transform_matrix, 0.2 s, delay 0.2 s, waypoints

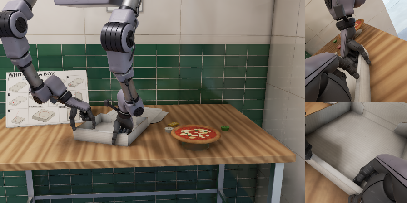R 20 -65 17, -37 21 -90, 92 22 -33, 0, tips 16 41 124, 22 60 123, 5 47 66, -12 45 58, -28 40 51. L 0 69 77, 5 -10 -99, -42 90 -11, 48, tips 15 -3 125, 24 -90 126, 5 -43 75, -11 -40 66, -27 -38 59. Base. Camera -1080 -637 506, 91 33 -24, 34 -94 0
right matrix: -0.128 0.919 -0.373 0.020 0.952 0.220 0.214 -0.065 0.279 -0.328 -0.903 0.017; gripper: 0.000; thumb: 0.016 0.041 0.124; index: 0.022 0.060 0.123; middle: 0.005 0.047 0.066; ring: -0.012 0.045 0.058; little: -0.028 0.040 0.051
left matrix: -0.905 -0.422 0.047 0.000 -0.425 0.900 -0.098 0.069 -0.001 -0.108 -0.994 0.077; gripper: 0.048; thumb: 0.015 -0.003 0.125; index: 0.024 -0.090 0.126; middle: 0.005 -0.043 0.075; ring: -0.011 -0.040 0.066; little: -0.027 -0.038 0.059
base: 0.000 0.000 0.000

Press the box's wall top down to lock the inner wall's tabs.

right matrix: -0.135 0.910 -0.391 0.018 0.951 0.229 0.206 -0.066 0.278 -0.344 -0.897 0.012; thumb: 0.022 0.082 0.099; index: 0.019 0.027 0.103; middle: 0.005 0.046 0.065; ring: -0.012 0.044 0.059; little: -0.027 0.040 0.052
left matrix: -0.910 -0.411 0.046 0.004 -0.414 0.905 -0.095 0.071 -0.002 -0.106 -0.994 0.074; thumb: 0.015 -0.002 0.125; ring: -0.011 -0.040 0.065; little: -0.027 -0.038 0.060
